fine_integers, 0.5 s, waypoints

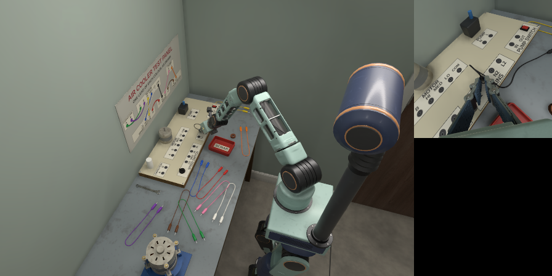R 566 -432 61, 49 -40 -78, -64 -77 0, 11. Base. Camera 131 694 1245, 24 -65 -72, -95 -32 -2
56571,-43245,6142,26037,-9422,9236,1080,0,0,0

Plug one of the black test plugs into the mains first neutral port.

56467,-43154,4913,26199,-9479,8956,38,-20,1,-1
